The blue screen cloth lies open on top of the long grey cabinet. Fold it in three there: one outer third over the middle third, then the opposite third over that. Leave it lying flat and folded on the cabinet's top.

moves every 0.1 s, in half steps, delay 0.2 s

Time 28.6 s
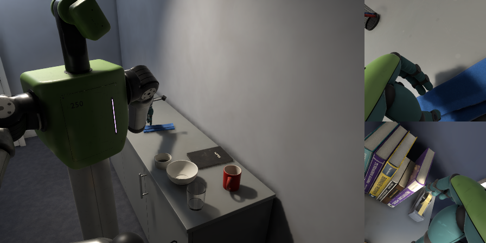C526 R486663318500600500539500408096t515488623i521606624m504606625r487607622l472604602e391620336 L447692646504599485524484404031t515486624i521440625m504440625r490466563l480465559e444645543

L510520503e498474524
L502516498e492494503
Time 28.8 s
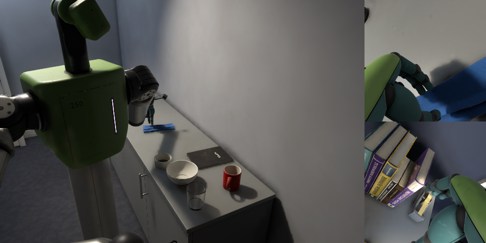C526 R486663318500600500539500408096t515488623i521606624m504606625r487607622l472604602e391620336 L450694647506596474523474406031t515486624i521440625m504440625r490466563l480465559e443637552

L501508492e489502493
L503502488500500498500e487506489
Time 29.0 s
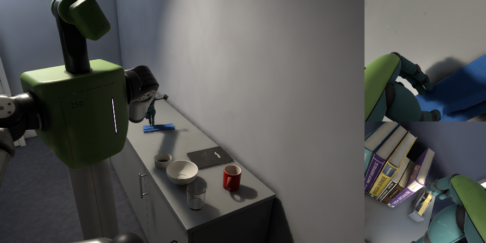C526 R486663318500600500539500408096t515488623i521606624m504606625r487607622l472604602e391620336 L450696647506596473523473407031t515486624i521440625m504440625r490466563l480465559e442636552

L503500482
L505498482
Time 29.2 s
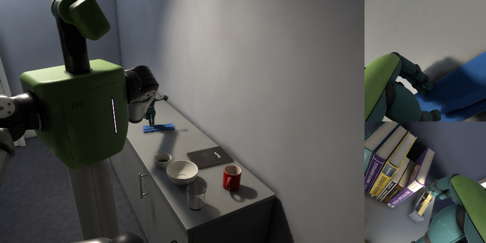C526 R486663318500600500539500408096t515488623i521606624m504606625r487607622l472604602e391620336 L450696646506596473523473407031t515486624i521440625m504440625r490466563l480465559e442636552

L505494488
L503486492
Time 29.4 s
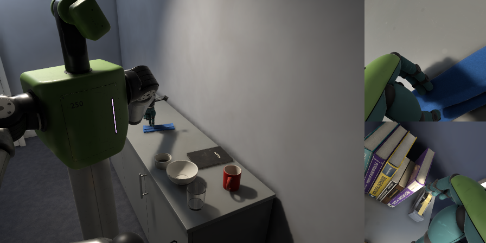C526 R486663318500600500539500408096t515488623i521606624m504606625r487607622l472604602e391620336 L451696643507596474523473407031t515486624i521440625m504440625r490466563l480465559e440638549

L502474494508500503500
L502470496514500503500
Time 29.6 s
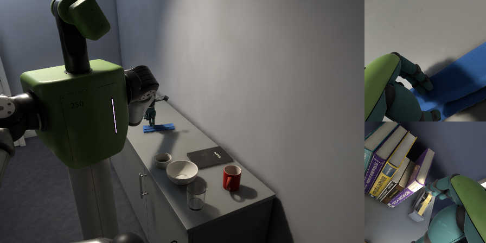C526 R486663318500600500539500408096t515488623i521606624m504606625r487607622l472604602e391620336 L451694642507596473523473407031t515486624i521440625m504440625r490466563l480465559e439639548

L500480498
L500492500502500500500
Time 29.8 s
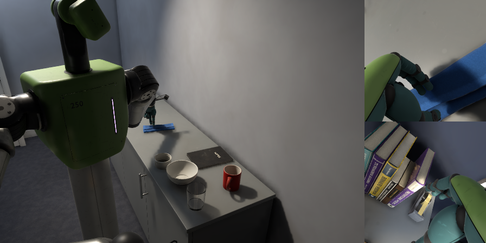C526 R486663318500600500539500408096t515488623i521606624m504606625r487607622l472604602e391620336 L451691642505598479523478405031t515486624i521440625m504440625r490466563l480465559e438641545

hold
hold
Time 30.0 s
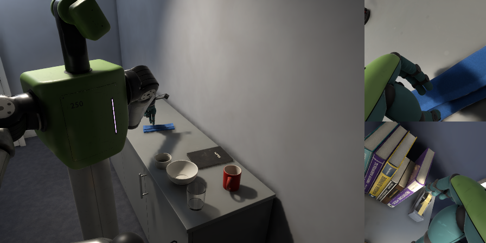C526 R486663318500600500539500408096t515488623i521606624m504606625r487607622l472604602e391620336 L451690642505598480523479405031t515486624i521440625m504440625r490466563l480465559e437641545

L487506513498500500500
L476510526496500500500
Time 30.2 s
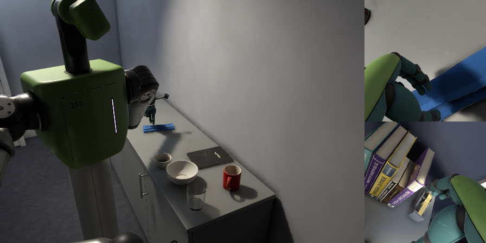C526 R486663318500600500539500408096t515488623i521606624m504606625r487607622l472604602e391620336 L451690642505598480523479405031t515486624i521440625m504440625r490466563l480465559e437641545

L473516532496500500500
L477522530496500500500
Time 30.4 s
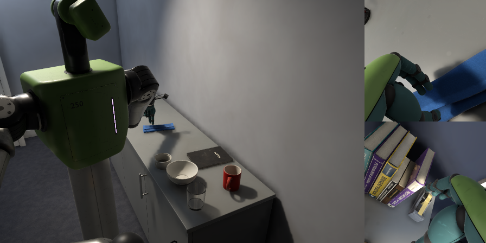C526 R486663318500600500539500408096t515488623i521606624m504606625r487607622l472604602e391620336 L449691645505597478523477405031t515486624i521440625m504440625r490466563l480465559e437638548

L486528519
L494526505
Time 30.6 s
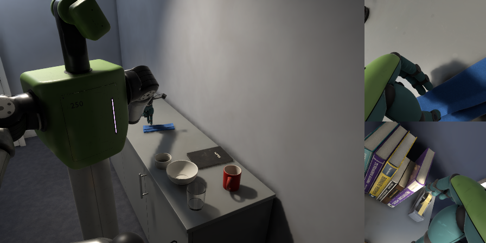C526 R486663318500600500539500408096t515488623i521606624m504606625r487607622l472604602e391620336 L446694648506597476523476406031t515486624i521440625m504440625r490466563l480465559e439635552

L500516494
L503508488
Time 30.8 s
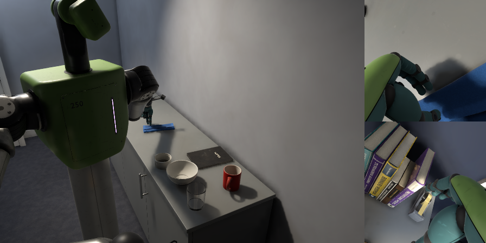C526 R486663318500600500539500408096t515488623i521606624m504606625r487607622l472604602e391620336 L446697649506597476523475406031t515486624i521440625m504440625r490466563l480465559e440634553

L505502484
L505498482
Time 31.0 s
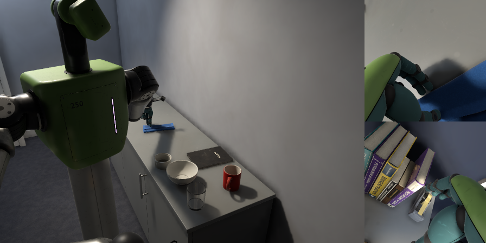C526 R486663318500600500539500408096t515488623i521606624m504606625r487607622l472604602e391620336 L446698648506597476523476406031t515486624i521440625m504440625r490466563l480465559e439635552

L506498480
L505498484
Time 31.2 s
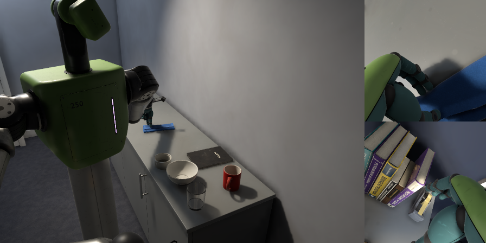C526 R486663318500600500539500408096t515488623i521606624m504606625r487607622l472604602e391620336 L446697646505597476523476406031t515486624i521440625m504440625r490466563l480465559e438637550

L503500490
hold
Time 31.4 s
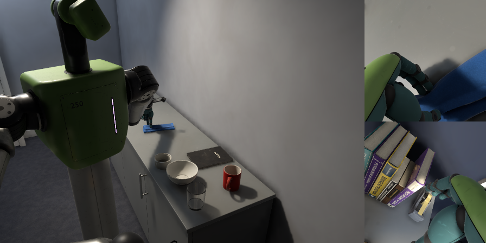C526 R486663318500600500539500408096t515488623i521606624m504606625r487607622l472604602e391620336 L447697644505597476523476406031t515486624i521440625m504440625r490466563l480465559e438639548

hold
hold
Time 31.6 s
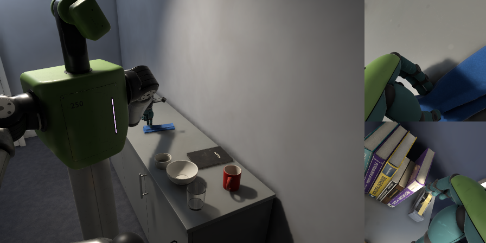C526 R486663318500600500539500408096t515488623i521606624m504606625r487607622l472604602e391620336 L447697643505597476523476406031t515486624i521440625m504440625r490466563l480465559e438639547

L500480506502500500500t500494500i500486500m500486500r499493536l500496528
L499460508504500500500t500499500i500480500r497461557l495468549
L504444498510500501500t500505500i500478500m500482500r497450552l492452546
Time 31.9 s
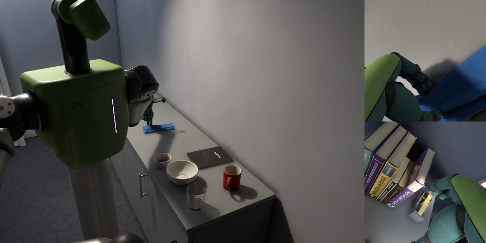C526 R486663318500600500539500408096t515488623i521606624m504606625r487607622l472604602e391620336 L447697644505597476523476406031t515486624i521440625m504440625r490466563l480465559e438639547

L511436483514500503500m500486500l493454523
L515434467516500505500m500490500l498479503e482530454
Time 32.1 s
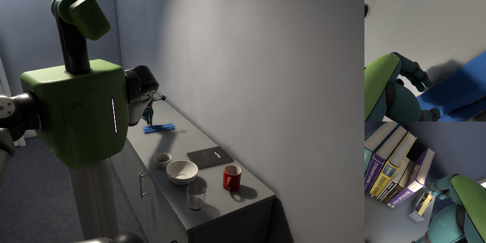C526 R486663318500600500539500408096t515488623i521606624m504606625r487607622l472604602e391620336 L447691645505598479523478405042t515484624i521426625m504428625r489449610l478452599e435639546

L518436457518500503500r500493500l500491499e486532451
L520442451516500503500r500497500l500495499
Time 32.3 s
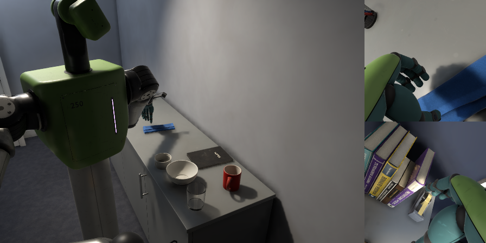C526 R486663318500600500539500408096t515488623i521606624m504606625r487607622l472604602e391620336 L448684642503599485524485404056t515489624i521417625m504419625r487420622l472420610e433642541

L520446451514500503500
L517456461512500503500
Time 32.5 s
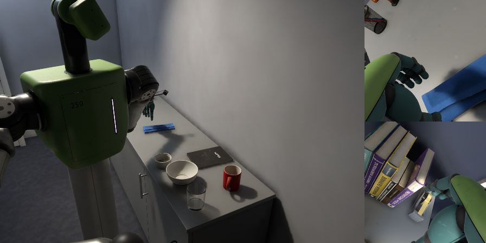C526 R486663318500600500539500408096t515488623i521606624m504606625r487607622l472604602e391620336 L450677637502600492524492403059t515490624i521416625m504417625r487416622l473417610e431646536

L512466471508500503500
L507482483
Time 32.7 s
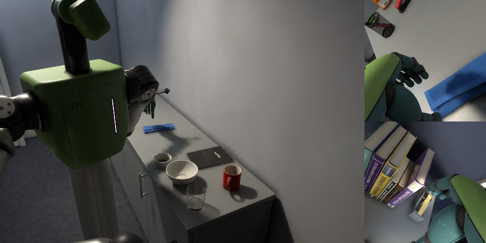C526 R486663318500600500539500408096t515488623i521606624m504606625r487607622l472604602e391620336 L452671633501600497524497403059t515491624i521416625m504416625r487416622l473414609e430648532

hold
hold
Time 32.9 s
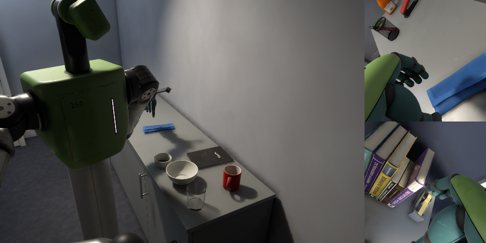C526 R486663318500600500539500408096t515488623i521606624m504606625r487607622l472604602e391620336 L453668630500600500524500403059t515491624i521416625m504416625r487415622l473414609e430648531

hold
hold
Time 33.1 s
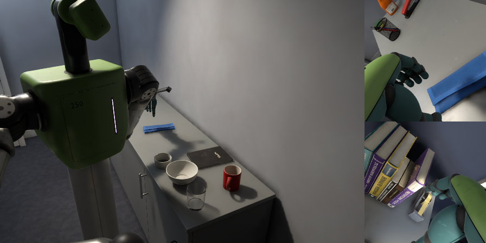C526 R486663318500600500539500408096t515488623i521606624m504606625r487607622l472604602e391620336 L454668629500600500524500403059t515491624i521416625m504416625r487415622l473414609e430648531

hold
hold
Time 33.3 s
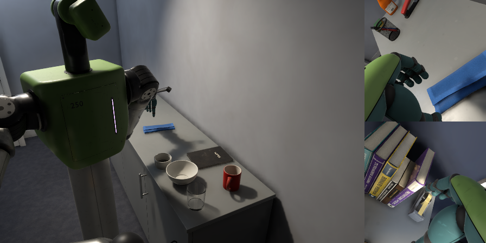C526 R486663318500600500539500408096t515488623i521606624m504606625r487607622l472604602e391620336 L454668630500600500524500403059t515491624i521416625m504416625r487415622l473414609e430648531

hold
hold
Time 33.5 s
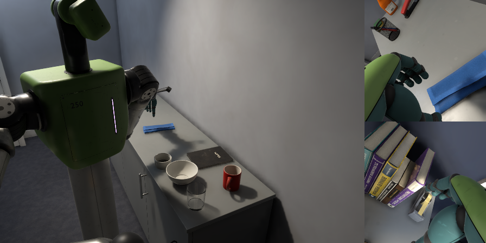C526 R486663318500600500539500408096t515488623i521606624m504606625r487607622l472604602e391620336 L454668630500600499524500403059t515491624i521416625m504416625r487415622l473414609e430648531

hold
hold
